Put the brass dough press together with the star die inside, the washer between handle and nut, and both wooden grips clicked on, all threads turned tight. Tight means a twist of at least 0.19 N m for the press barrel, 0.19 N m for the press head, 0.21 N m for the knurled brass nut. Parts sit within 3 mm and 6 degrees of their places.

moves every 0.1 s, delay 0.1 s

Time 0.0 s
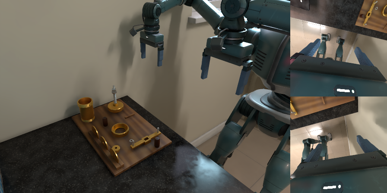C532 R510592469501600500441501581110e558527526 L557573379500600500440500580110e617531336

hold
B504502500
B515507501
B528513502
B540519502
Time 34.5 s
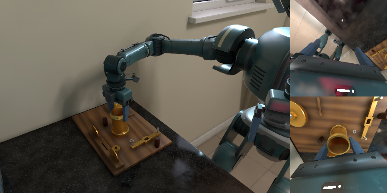C532 R476626409499600499579500438065e514574475 L579588332500600499409500540110e630533277

R500500500500504500490
R500501500500518500490
R500502500499533500490e501498502
R500502500499545500500
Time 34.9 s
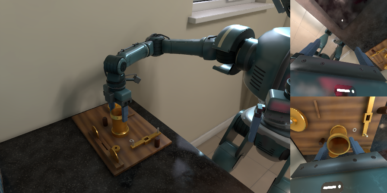C532 R476626409499600499566500425065e514574475 L579588332500600499409500540110e630533277

R500503500499551499500
R500504500498553499500
R501505499498553499500
R501505499497553499500
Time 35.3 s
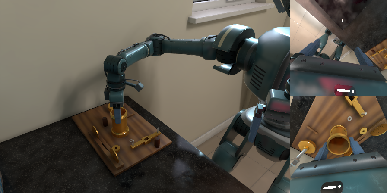C532 R476626409499600500486500401065e514574474 L579588332500600499409500540110e630533277

R500505499497553499500e501500502
R500505499497553500500e501499502
R500505499497553500500e501499502
R500504498497554500500
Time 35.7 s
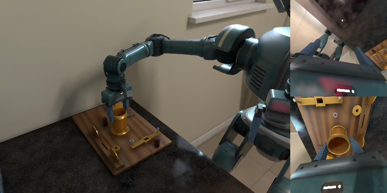C532 R477626409500600500419500441065e514574474 L579588332500600499409500540110e630533277

R500504498497554501500
R500504498498554501500
R499504499498553501500
R499504499498553501500
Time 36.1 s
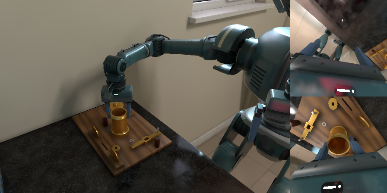C532 R477626409500600500400500508065e514574474 L579588332500600499409500540110e630533277

R499504499498553501500
R499504499499554500500e501499502
R499504499499554500500
R499504499498553500500
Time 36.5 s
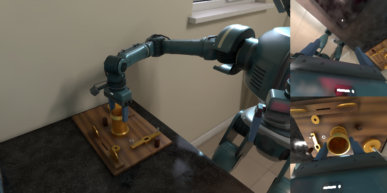C532 R477626409499600499445500584065e514574474 L579588332500600499409500540110e630533277

R500504500498553499500
R500504500498554499500
R500504500498554499500
R500504500497553499500e501499502
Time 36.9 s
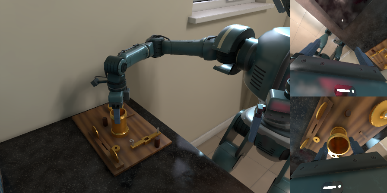C532 R477626409499600500512500599065e514575474 L579588332500600499409500540110e630533277

R500504500497553499500e501499502
R500504500497554500500e501500502
R500505499498554500500e501500502
R499505499498553500500
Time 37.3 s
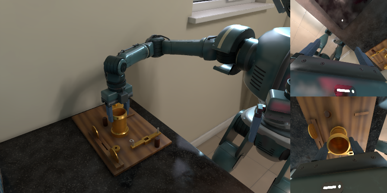C532 R477626409500600500586500552065e514575474 L579588332500600499409500540110e630533277

R499504500498552500500
R499504500498548501500
R500504500498541501500
R500502500499524501500
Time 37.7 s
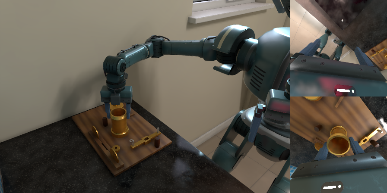C532 R477626409500600499599500483065e514576474 L579588332500600499409500540110e630533277

R500500501500508501511
R500500500500500500500
R500500500499495500500
R500500500500482501500
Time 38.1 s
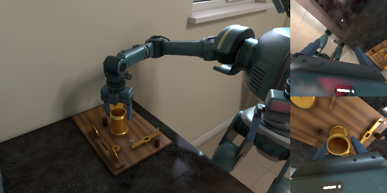C532 R477626409500600499597500478076e514576474 L579588332500600499409500540110e630533277

R500500500500467501500
R500500500501456501500
R500500500501451501500
R500500500501448500500
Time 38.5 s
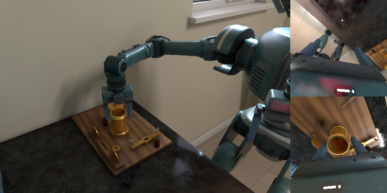C532 R477626409499600499592501539076e514576475 L579588332500600499409500540110e630533277

R500500500501448500500e500496501
R500500500501448501500
R500499500501447501500
R500500500501448500500
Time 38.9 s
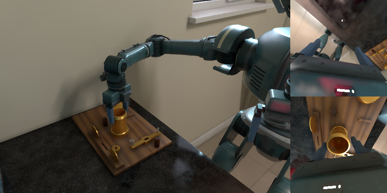C532 R477626409499600498546502589076e514575475 L579588332500600499409500540110e630533277

R500500500501448500500
R500500500501447501500
R500500500501447501500
R500500500501448501500
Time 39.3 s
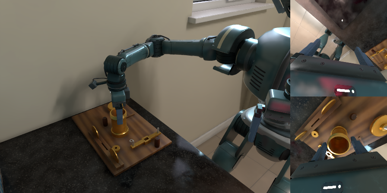C532 R477626409499600498468501595076e514575475 L579588332500600499409500540110e630533277

R500500500501448500500e499496499
R500500500501448500500
R500500500501448501500
R500501500501447501500
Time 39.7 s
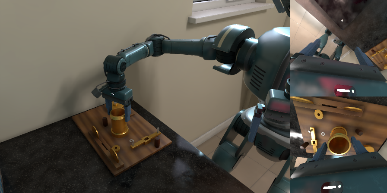C532 R477626409500600498407500536076e514574475 L579588332500600499409500540110e630533277

R500500500501447501500
R500500500501448501500
R500500500501448501500
R500500500501448501500
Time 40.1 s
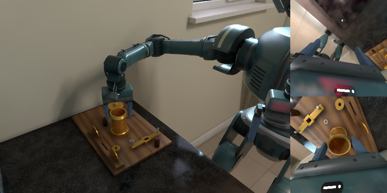C532 R477626409499600498406499467076e514574475 L579588332500600499409500540110e630533277

R500500500501448501500e500496501
R500500500501447501500
R500500500501447501500
R500500500501448500500
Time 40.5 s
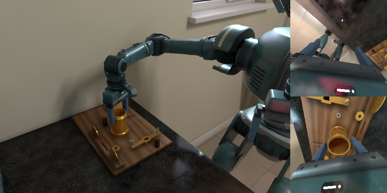C532 R477626409499600498457498410076e514573475 L579588332500600499409500540110e630533277

R500500500501449500500
R500500500501453501500
R500500500501461501500
R500500500501477500500
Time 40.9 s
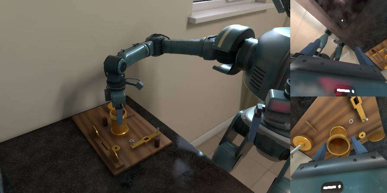C532 R477626409499600499529499404076e514574475 L579588332500600499409500540110e630533277

R500500500500492500500
hold
hold
R499500500
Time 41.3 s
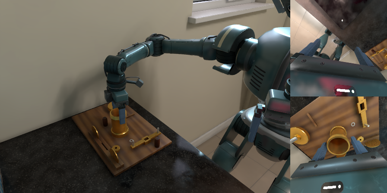C532 R477626409500600499541499409076e514574475 L579588332500600499409500540110e630533277

R498500500500501500460
R498500500500499500460
R499500500500498500460
R500500500500499500490
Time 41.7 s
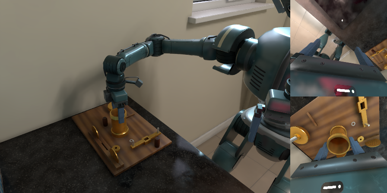C532 R476626409500600499542499409065e514574475 L579588332500600499409500540110e630533277

R500500500500504500490
R500501500500518500490
R500502500499533500500e500499500
R500502500499544500500
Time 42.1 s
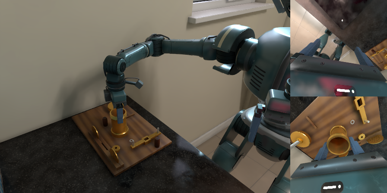C532 R476626409499600499525499403065e514574475 L579588332500600499409500540110e630533277

R500503500499550499500
R500504499498552499500
R500505499498552500500
R500505499498553500500e501500502
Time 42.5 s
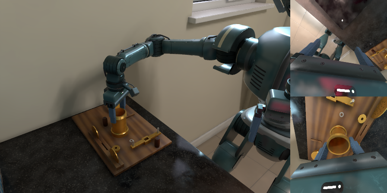C532 R476626409499600500452500412065e514574474 L579588332500600499409500540110e630533277

R500505499497553500500e502498504
R500505499497552500500e502499504
R500505499497552500500
R500505499498553501500
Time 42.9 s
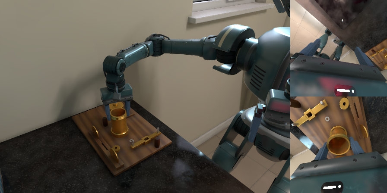C532 R476626409500600500404500472065e514574474 L579588332500600499409500540110e630533277

R500505499499553501500
R499505499499553500500
R499505499498553500500
R500505499499552500500
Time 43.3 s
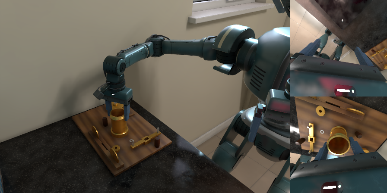C532 R476626409500600499413500550065e514575474 L579588332500600499409500540110e630533277

R500505500499552500500e500499500
R500505500498553499500e500499500
R500506499498553499500e500501500
R500506499498553499500e501503501
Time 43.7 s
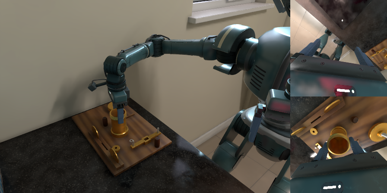C532 R476626409499600500475500597065e514575474 L579588332500600499409500540110e630533277

R500507500497553499500e501502501
R500507500497553499500e502501503
R500507500497552499500e501501502
R500507500498552499500
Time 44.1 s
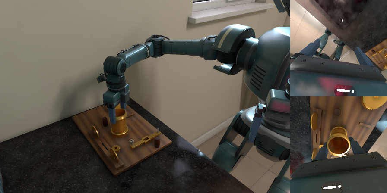C532 R476627409499600500551501586065e514575474 L580588332500600499409500540110e630533277

R500506499498553500500
R500506499498554500500
R500506499498553500500
R500506500498548500500
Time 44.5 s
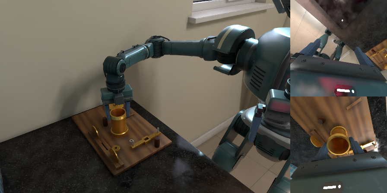C532 R476627409500600499597501524065e514576474 L579588332500600499409500540110e630533277

R500506500499540500500
R500505500500524500500
R500505500
hold
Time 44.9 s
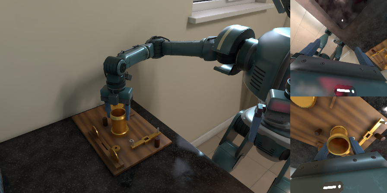C532 R476627409500600499597500477065e514576474 L579588332500600499409500540110e630533277

hold
R499503500
R499501500
R500496501
R500492503500497500500
R501490508500490500500
R502493513500484501500
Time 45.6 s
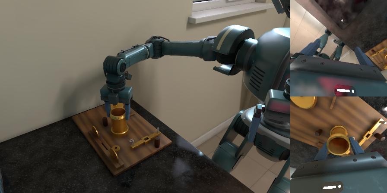C532 R476626410500600499598500480065e515576476 L579588332500600499409500540110e630533277

R503495515500483501500
R503498514500484500500
R502502508500490500500
R500504504501496500500
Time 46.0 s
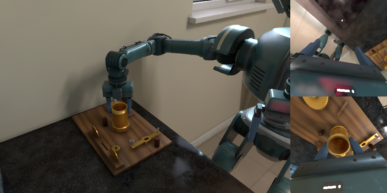C532 R477624416499600498600501502065e517574480 L579588332500600499409500540110e630533277

R500504501
R500502500
hold
hold
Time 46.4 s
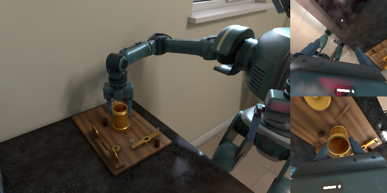C532 R477627417500600499600501506065e518574480 L579588332500600499409500540110e630533277

R500501500499500500515
R500500500499501500500e501496502
R501500500500500500500
hold
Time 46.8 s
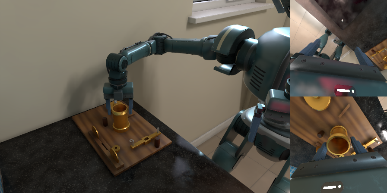C532 R477627417499600498600501505078e518574481 L579588332500600499409500540110e630533277

R500497500
R500492500
R500484500
R499478499
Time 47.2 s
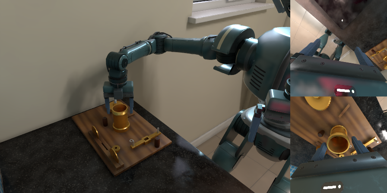C532 R477625416499600498600501506080e518573480 L579588332500600499409500540110e630533277

R492473490
R484472478
R477475468
R473479464
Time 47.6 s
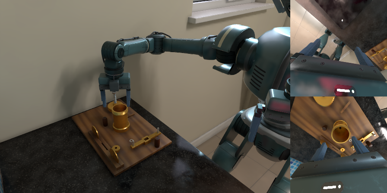C532 R472613410500600498600501506080e511573470 L579588332500600499409500540110e630533277

R475483466
R479487471
R486491481
R491494489
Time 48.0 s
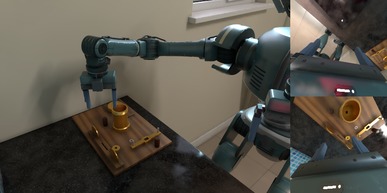C532 R462606396500600498600500506080e506571453 L579588332500600499409500540110e630533277

R496497495
R499500498
hold
hold
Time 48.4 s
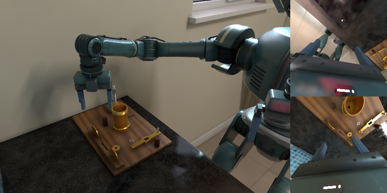C532 R461605394499600498600501506080e505571451 L579588332500600499409500540110e630533277

B500500499
B497497489
B491491472
B484485455
B480482445
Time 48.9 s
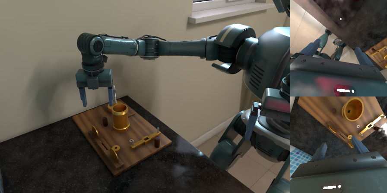C532 R461605406499600499600501501080e511571465 L576588338500600500411500545110e622533282

B480482443
B483484449
B487488463
B494495483
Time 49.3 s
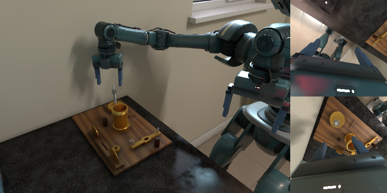C532 R466605441499600498599501486080e522571488 L570588356500600499419500558110e609533292

hold
hold
hold
hold
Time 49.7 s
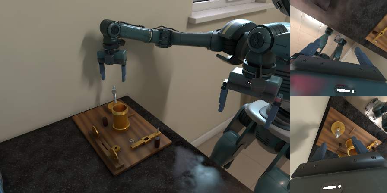C532 R468605447499600499599501483080e525571493 L569588359500600500420500560110e606533294

hold
hold
hold
hold
R500500500500494500460
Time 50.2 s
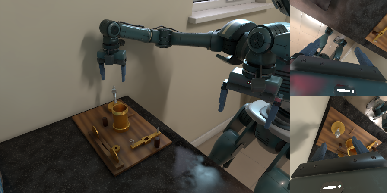C532 R468605447499600499599501483080e525571493 L569588359500600499420500560110e606533294

R500501500500487500460
R500502500501476500460
R500503500501466500463
R500503500501459500500
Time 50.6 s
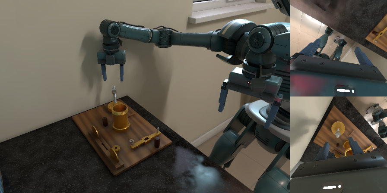C532 R468605447499600499599501510053e525571493 L569588359500600499420500560110e606533294

R500503501501455500500
R499503501501454500500
R499503500501454500500e500495501
R500503500501453500500
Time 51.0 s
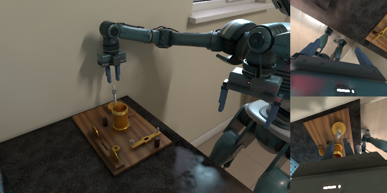C532 R468606448499600499577501564029e525571493 L569588359500600499420500560110e606533294

R500502501501454500500
R500503500501457500500
R499503500501462499500
R500502500501477499500
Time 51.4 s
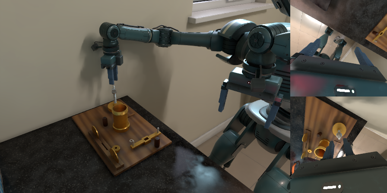C532 R468608448500600500513500599029e525570493 L569588359500600499420500560110e606533294

R500500500500492500500
hold
hold
hold
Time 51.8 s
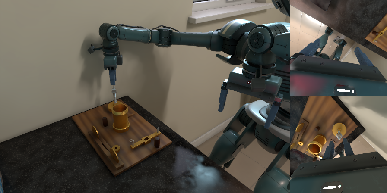C532 R468608448500600500499500600029e525570493 L569588359500600499420500560110e606533294

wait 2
R499508501
R499516502501500500500
R499521502
R500522501
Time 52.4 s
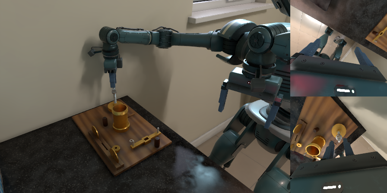C532 R467614448500600501499499600029e525572493 L569588359500600499420500560110e606533294

R500517500
R500511500500501500470
R500505500
R500502500500501500500
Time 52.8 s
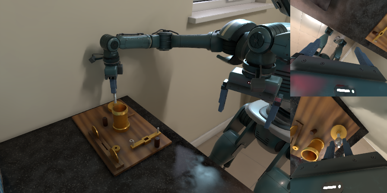C532 R467619448500600501500499600017e526575494 L569588359500600499420500560110e606533294

hold
R500500500500499500500
hold
hold
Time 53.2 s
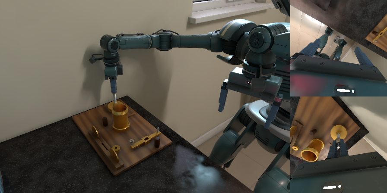C532 R467619448500600501500499600010e526575494 L569588359500600499420500560110e606533294

R500497500
R500493500
R500485500500497500500
R500478500500492500500
R500466499500481500500
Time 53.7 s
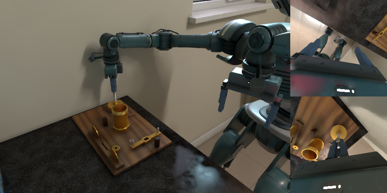C532 R467615449500600501496499600010e525573493 L569588359500600499420500560110e606533294

R502458497500468500500e497481496
R504457489500460500500e496479493
R507461479500456500500e495476488 Le500501500
R510468467500455500500e495474485
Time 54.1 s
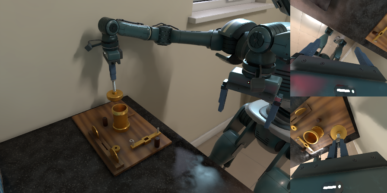C532 R468599445500600500449500586010e523564490 L569588359500600499420500560110e606533294

R513473459500454500500e495473481
R514476455501454500500e495476476
R513478456501455500500e497476475
R511486462500456500500e497482477
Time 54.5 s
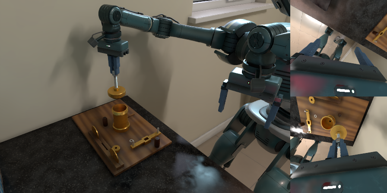C532 R474587427500600500406500533010e521552480 L569588359500600499420500560110e606533294

R509497471500459500500
R505510484500467500500
R501517495500477500500
R500512500500488500500
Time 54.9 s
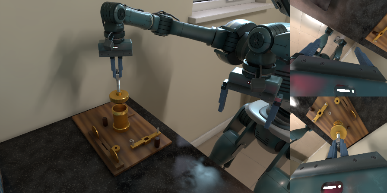C532 R477588417500600500402500478010e520553476 L569588359500600499420500560110e606533294

hold
hold
R500499501
R500499501
